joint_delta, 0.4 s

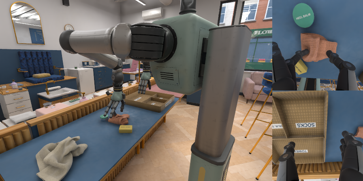R joints 117 42 -126 121 -64 8 61, 456 -217 155, 1 1 -100, -24 97 1, 126, tips 0 -76 145, 23 74 147, 0 74 147, -23 74 147. L joints 96 22 -115 112 -68 -4 -78, 436 84 67, 1 1 -100, 23 -97 -1, 49, tips 0 34 145, 23 -103 129, 0 -33 147, -23 -102 129. Torso joints 816. Base. Camera -222 574 437, 68 -68 -27, -71 -71 0

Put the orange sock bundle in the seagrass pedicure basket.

Rt500500499i500500500m500500500r500500500 L498490503492499501503499t500500500i500501500m500500500r500500501 B500500500
